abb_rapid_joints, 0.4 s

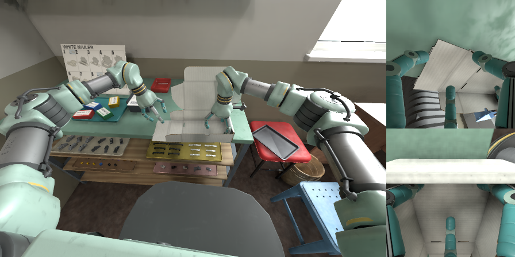R joints 90 16 -90 76 -125 109 48, 568 -63 34, -1 0 -100, -92 39 0, 89, tips 0 -52 146, 45 26 147, -46 26 147. L joints 87 44 -84 79 -107 96 -19, 582 241 53, 3 -34 -94, 92 -36 16, 75, tips 0 45 147, 39 -23 146, -39 -23 147. Torso joints 254. Base. Head 7 46. Camera 107 11 490, 68 8 -72, 12 -99 0
T_ROB_R: MoveAbsJ [89.7,16.2,-90.5,76.2,-125.1,108.8,48.4], vmax, fine, tool0;
T_ROB_R: g_MoveTo 89.0;
T_ROB_R: Set_thumb [0.0,-52.5,146.4];
T_ROB_R: Set_index [45.3,26.3,146.6];
T_ROB_R: Set_middle [-45.5,26.3,146.7];
T_ROB_L: MoveAbsJ [86.8,44.3,-84.2,78.5,-106.9,96.1,-19.2], vmax, fine, tool0;
T_ROB_L: g_MoveTo 74.8;
T_ROB_L: Set_thumb [0.0,45.2,146.7];
T_ROB_L: Set_index [39.5,-22.6,146.4];
T_ROB_L: Set_middle [-39.4,-22.8,146.6];
Set_torso [254.2];
Set_base [0.0,0.0,0.0];
Set_head [6.7,46.1];

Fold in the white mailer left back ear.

T_ROB_R: MoveAbsJ [86.5,16.0,-90.9,75.7,-126.4,105.9,49.5], vmax, fine, tool0;
T_ROB_R: g_MoveTo 89.3;
T_ROB_R: Set_thumb [0.0,-52.7,146.4];
T_ROB_R: Set_index [45.7,26.4,146.6];
T_ROB_R: Set_middle [-45.8,26.6,146.7];
T_ROB_L: MoveAbsJ [86.3,43.5,-84.3,76.3,-106.7,95.5,-20.8], vmax, fine, tool0;
T_ROB_L: g_MoveTo 74.9;
T_ROB_L: Set_thumb [0.0,45.3,146.7];
T_ROB_L: Set_index [39.7,-22.7,146.4];
T_ROB_L: Set_middle [-39.7,-22.9,146.7];
Set_base [0.0,-0.1,0.0];
